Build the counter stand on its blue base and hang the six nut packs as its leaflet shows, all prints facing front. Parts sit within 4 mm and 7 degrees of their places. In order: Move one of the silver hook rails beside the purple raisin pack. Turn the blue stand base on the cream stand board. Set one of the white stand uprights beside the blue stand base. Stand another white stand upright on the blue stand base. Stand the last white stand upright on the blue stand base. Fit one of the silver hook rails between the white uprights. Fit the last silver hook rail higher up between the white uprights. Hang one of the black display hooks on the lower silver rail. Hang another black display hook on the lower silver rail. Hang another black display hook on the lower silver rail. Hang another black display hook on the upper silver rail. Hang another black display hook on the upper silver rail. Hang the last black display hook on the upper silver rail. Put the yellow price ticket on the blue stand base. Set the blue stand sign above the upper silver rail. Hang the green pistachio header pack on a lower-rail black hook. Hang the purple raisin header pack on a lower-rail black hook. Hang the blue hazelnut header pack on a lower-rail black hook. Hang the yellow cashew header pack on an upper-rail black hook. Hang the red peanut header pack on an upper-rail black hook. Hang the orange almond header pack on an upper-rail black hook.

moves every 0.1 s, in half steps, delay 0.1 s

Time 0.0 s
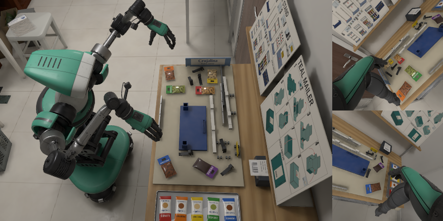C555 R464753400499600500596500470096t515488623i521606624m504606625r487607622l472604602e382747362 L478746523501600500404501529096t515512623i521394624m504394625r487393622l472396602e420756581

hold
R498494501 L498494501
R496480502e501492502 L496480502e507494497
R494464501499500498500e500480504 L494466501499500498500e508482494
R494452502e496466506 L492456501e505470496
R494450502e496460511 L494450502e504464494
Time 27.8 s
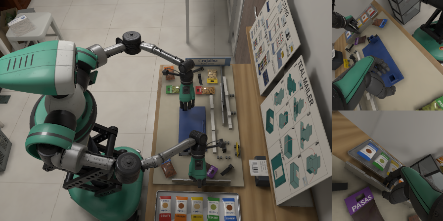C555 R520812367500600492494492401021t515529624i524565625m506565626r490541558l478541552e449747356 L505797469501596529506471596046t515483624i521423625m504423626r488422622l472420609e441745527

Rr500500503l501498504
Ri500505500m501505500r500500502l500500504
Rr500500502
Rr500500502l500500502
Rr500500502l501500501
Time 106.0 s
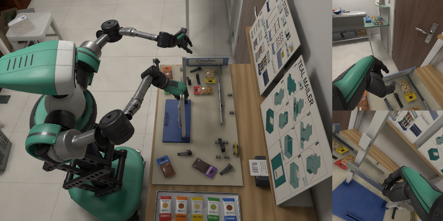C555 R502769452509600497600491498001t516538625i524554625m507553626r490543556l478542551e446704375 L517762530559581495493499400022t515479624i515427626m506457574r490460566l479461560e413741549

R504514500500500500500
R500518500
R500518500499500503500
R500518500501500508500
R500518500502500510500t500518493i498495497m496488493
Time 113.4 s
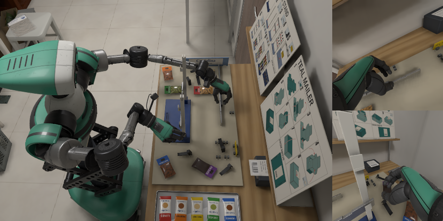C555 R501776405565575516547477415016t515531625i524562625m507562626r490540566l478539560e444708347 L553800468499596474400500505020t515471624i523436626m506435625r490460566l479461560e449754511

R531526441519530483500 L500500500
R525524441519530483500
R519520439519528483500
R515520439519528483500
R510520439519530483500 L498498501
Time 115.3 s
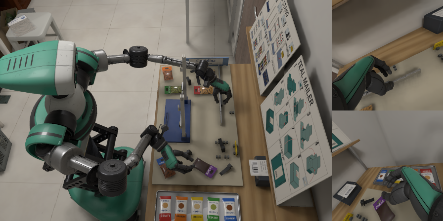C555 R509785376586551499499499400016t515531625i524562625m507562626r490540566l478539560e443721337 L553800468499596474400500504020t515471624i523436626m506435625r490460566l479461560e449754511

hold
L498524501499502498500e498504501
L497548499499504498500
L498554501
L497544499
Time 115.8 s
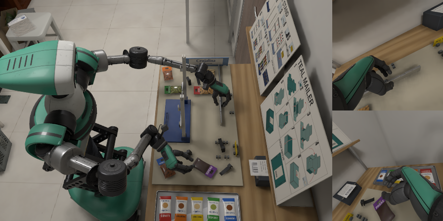C555 R509785376586551499499499400016t515531625i524562625m507562626r490540566l478539560e443721337 L553808468499596473400501506020t515471624i523436626m506435625r490460566l479461560e448756510

L498524501
hold
L500498500
hold
Lt500498500i500503500m500503500
Lt500495500i500506500m500505500
Lm500505500
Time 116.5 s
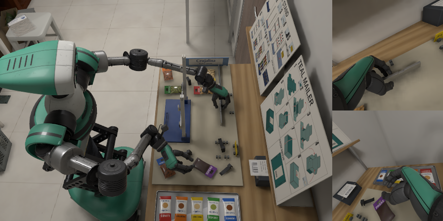C555 R509785376586551499499499400016t515531625i524562625m507562626r490540566l478539560e443721337 L553811468499596473400501506018t515470624i523437626m506437625r490460566l479461560e448757509

Lt500496500i500506500m500505500
Lt500497500i500506500m500505500
Lt500497501i500506500m500505500
Lt500497500i500506499m500506499
Lt500499500i500502499m500506499
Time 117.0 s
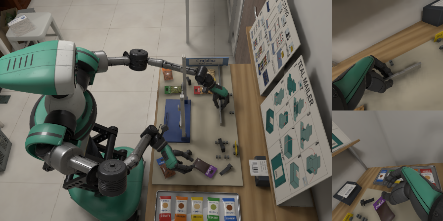C555 R509785376586551499499499400016t515531625i524562625m507562626r490540566l478539560e443721337 L553811468499596473400501506004t515464625i524446626m506445626r490460566l479461560e448757509

Lt500495499i500504499m500501499
Lt501488496i499506498m500503498r500500498l500500498
Lt502482494i498509497m499505497r500500497l501500497
Lt502484494
L500494500t501488496i498508497m499505498r500500497l501499497
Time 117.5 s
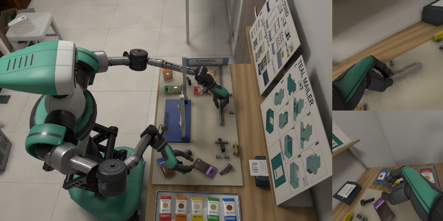C555 R509785376586551499499499400016t515531625i524562625m507562626r490540566l478539560e443721337 L553811468499596473400501506001t515463624i524447626m506446625r490460563l479461557e448757509

L501468502r500500497
L501440502l500500498
L497430499498500501500t502486495i497508497m500505497r500500497l500500498
L495432498494500502500t502484494i497509496m500506497l500500498
L490424498489500505500t502483493i497510496m500507496r500499497l500499498
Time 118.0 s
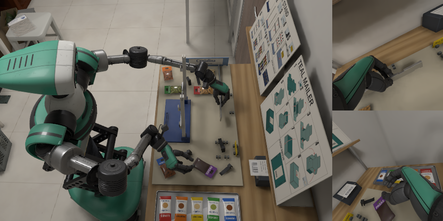C555 R509785376586551499499499400016t515531625i524562625m507562626r490540566l478539560e443721337 L553799468499596472400500506002t515463624i524447626m506446625r490460560l479460554e448753512

L483418496483500507500l500499498e497472523
L481412495480500509500r500499498
L478410494479500511500l500499499
L478408494479500511500
L476406495476498510500t503483494r499499499l500499499
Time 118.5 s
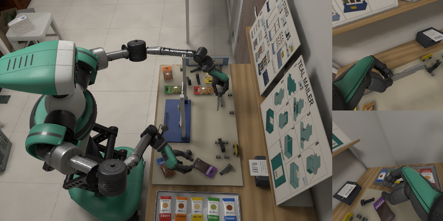C555 R509785376586551499499499400016t515531625i524562625m507562626r490540566l478539560e443721337 L547776466492590456400494506001t515463624i524448626m506446625r490459557l478459552e448746517

L476406495476498510500
L475404493479500511500
L473402492481500511500
L473402492482498508500e500466509
L471400493487498506500
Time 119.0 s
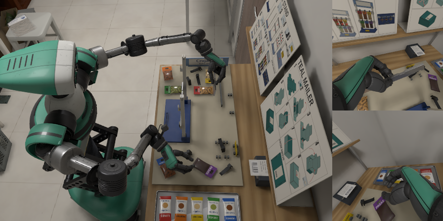C555 R509785376586551499499499400016t515531625i524562625m507562626r490540566l478539560e443721337 L540750464484578439401486507001t515463624i524448626m506446625r490458556l478458551e447739520

L468398492491498504500
L465398489
L462396488500498500500
L459398487507498497500
L457400486513498494500
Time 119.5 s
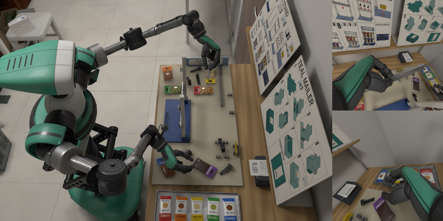C555 R509785376586551499499499400016t515531625i524562625m507562626r490540566l478539560e443720337 L529719461485576436401485505001t515463624i524448626m506446625r490458556l478458551e448729520

L446406482518498492500e497444497
L436422478523498488500e493450503
L431456476525498487500e488472512
L427492473523500488500e484494522
L426530471521504489500e482512530
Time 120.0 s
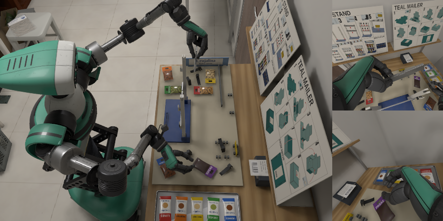C555 R509785376586551499499499400016t515531625i524562625m507562626r490540566l478539560e443720337 L514704456494587451400494501001t515463624i524448626m506446625r490458556l478458551e445719523

R500500500 L428558470519506489500e478526536
L433572472518506490500
L438578472516506491500
L443580475514506492500
L453574477512504493500
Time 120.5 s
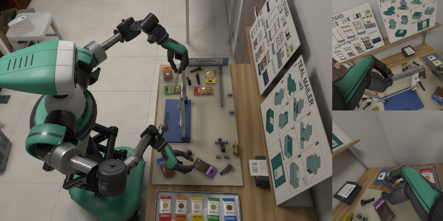C555 R509785376586551499499499400016t515531625i524562625m507562626r490540566l478539560e443721337 L496721449503594467400505505001t514463624i524448626m506446625r490458556l478458551e439727531

L477556482509504496500
L502538488506502498500
L525524491
L537516495t504482494m499506497r500499500
L528508499
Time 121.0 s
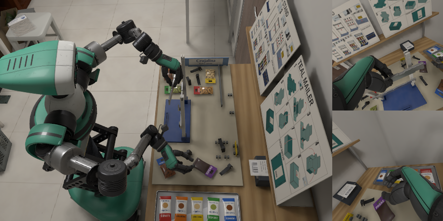C555 R509785376586551499499499400016t515531625i524562625m507562626r490540566l478539560e443721337 L497734445505596472401508507001t515463624i524448626m506446625r490458556l478458551e440731531

L509500500502500499500
hold
hold
L497498499508500494500
L497498499518498490500
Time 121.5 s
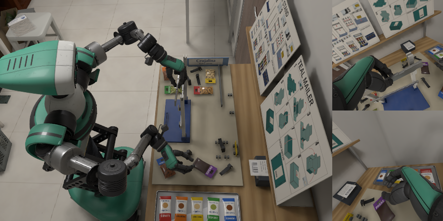C555 R509785376586551499499499400016t515531625i524562625m507562626r490540566l478539560e443721337 L498734446506596473401508507001t515463624i524447626m506446625r490457556l478458551e440731530

L499498498519498489500
L500498500516498491500
L498498501
L498498501504500498500e498488501
Le498492501
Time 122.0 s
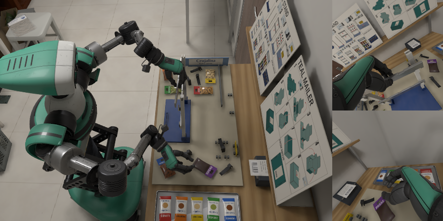C555 R509785376586551499499499400016t515531625i524562625m507562626r490540566l478539560e443721337 L498734446513598486401515507001t515463624i524447626m506446625r490457556l478458551e442728528

hold
hold
L504500498501494497500
L510502498501488497500
L512506497
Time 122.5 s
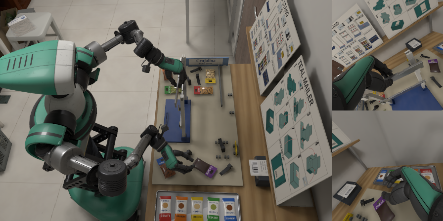C555 R509785376586551499499499400016t515531625i524562625m507562626r490540566l478539560e443720337 L499735446515598487401516503001t515463624i524447626m506446625r490457556l478458551e443728527

L514510498
L509514500t503483493i497511495
L503516501
L500516500501500502500
L500516500502500504500
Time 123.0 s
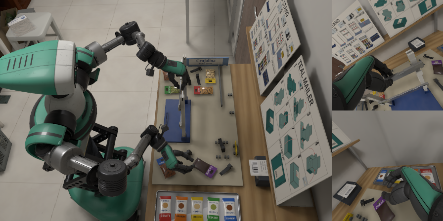C555 R509785376586551499499499400016t515531625i524562625m507562626r490540566l478539560e443720337 L501739446515598488401515502001t515463624i524448625m506446625r490457556l478458551e443730527

L497518499501500506500
L498518501500500511500
L500518500
L500518500502500504500
L497512499
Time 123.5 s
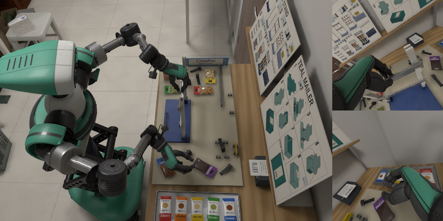C555 R509785376586551499499499400016t515531625i524562625m507562626r490540566l478539560e443720337 L501744446509599488400509502001t515463624i524448625m506446625r490457556l478458551e443731527

L498502501500500500500
hold
L500502500
Lt502487496i498508497m500504498
Lt501496499i499503499m500501500
L500500500t500501500i500499500m500499500
L497500499t500501500i500499500m500499500
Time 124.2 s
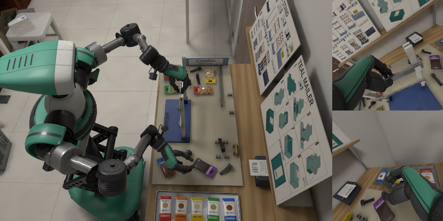C555 R509785376586551499499499400016t515531625i524562625m507562626r490540566l478539560e443720337 L501744446509599488400509502003t515464624i524447626m506445625r490457556l478458551e443731527

L497498499t500501500i500498500m500498500
Lt500502500i500498500m500497500
L499494503t500505500i500493500m500494500r500501501l500501501
L499478507i500493500r500502504l500500503
L500460511t500502500r500501504l500501504
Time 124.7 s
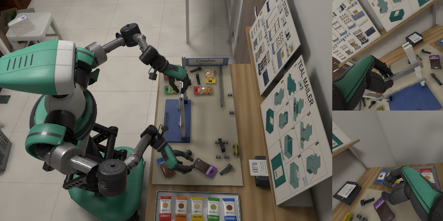C555 R509785376586551499499499400016t515531625i524562625m507562626r490540566l478539560e443720337 L501742446509599488400509502014t515469624i524440626m506440625r490458558l478458552e443731527

L501448513r500501507l501502506
L501444513m501499500e501474497
L501444513r500501505l500501502e498472501
L501452513500498500500r500500502l500500502
L500470509
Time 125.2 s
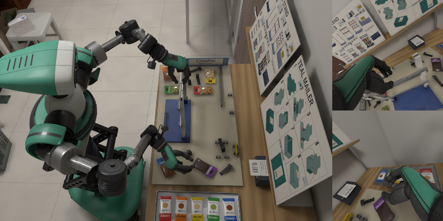C555 R509785376586551499499499400016t515531625i524562625m507562626r490540566l478539560e443721337 L501728450509599488400509501016t515469624i524438626m507438625r490460565l478460558e443724526

Lr500500501
hold
Ll501501501
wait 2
Lt500501500i499497500
Lt500510502i499487502m499506496
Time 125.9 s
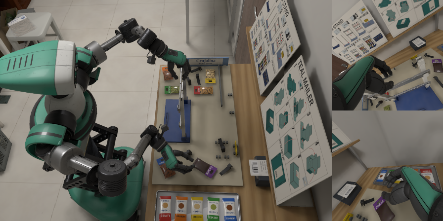C555 R509785376586551499499499400016t515531625i524562625m507562626r490540566l478539560e443721337 L501727450509599488400509501017t515469624i524436626m507438625r490460566l479461560e443724526

Lt500525502i497472502m498518476
Lt500535500i494465499m499519460
Lt501533497i495471497m500509461
Li494483496m501502477
Lm501501491
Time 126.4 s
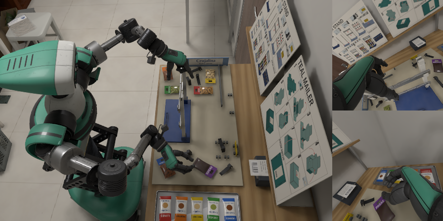C555 R509785376586551499499499400016t515531625i524562625m507562626r490540566l478539560e443721337 L501727450509599488400509501069t515510624i516395624m506457579r490460566l479461560e443724526

Lm501500495
Lm500499496
L503496512497504503500t500495501i500505502m500499497
L512490532491512508500t500489501i500511502
L520488552487518515500t500487501
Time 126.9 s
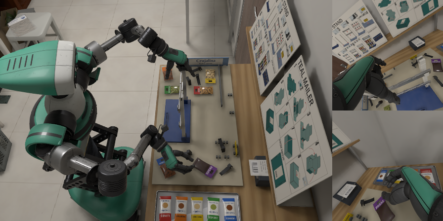C555 R509785376586551499499499400016t515531625i524562625m507562626r490540566l478539560e443721337 L502726453505599485400506505063t516506624i515400625m506457574r490460566l479461560e442725528

L524490566485520520500t500488500i500512500
L526494576484522522500t499489500i500510500
L528502584482522523500t499488500i500510500
L526518589481520521500t500487500i500511500
L523538593484514518500t500489500i500511500
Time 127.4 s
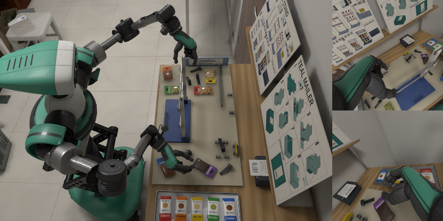C555 R509785376586551499499499400016t515531625i524562625m507562626r490540566l478539560e443721337 L508726473481594471404488525035t515487625i515417626m506457574r490460566l479461560e437729533

L519558588486504513500t500491500i500511500
L513576580485494506500t500499500i500504500e454530540
L507588571485486500500t500497499i500506499m500500499r500500499l500500499e437532547
L502592565483480496500t500500499i500503500m500499500e428528549
L498594562480478494500t500496500i500504500
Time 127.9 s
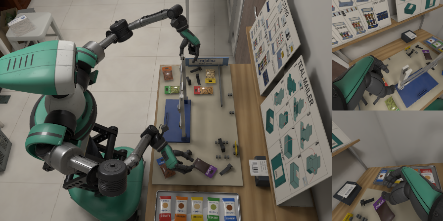C555 R509785376586551499499499400016t515531625i524562625m507562626r490540566l478539560e443720337 L512750496481586453403489519022t515479624i515429625m506456574r490460566l479461559e424737544

L498598560475476493500m500500501
L500594555474474491500t500499500l500500501
L498592551474472491500t501493499i501509498m500500499r500500499l500500499
L497592547474474491500t500499500i500501500m500500499r500500501l500500501
L498592546474474491500t500496499i500504499r500499500l501500500
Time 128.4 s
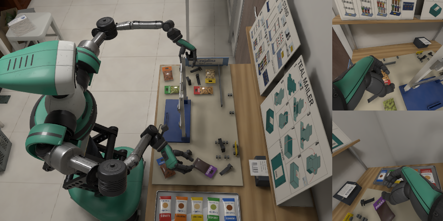C555 R509785376586551499499499400016t515531625i524562625m507562626r490540566l478539560e443721337 L512773508498574433400497499014t516474624i516435625m506456573r490460565l479461559e405738552

L499592544477476493500t499502501i499496501m500500501r500500501l500500501
L498592540480478494500
L498584531482482495500
L498570520488488497500
L500548509495492498500
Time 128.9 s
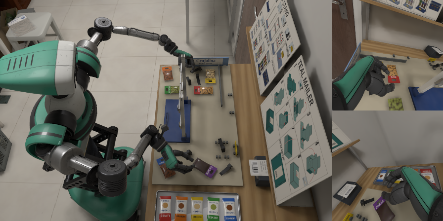C555 R509785376586551499499499400016t515531625i524562625m507562626r490540566l478539560e443721337 L513797518516560422402500481017t515476625i515431626m506456574r490460566l478461560e401741552

L499520503
L500502500
hold
hold
L503524497497502499500
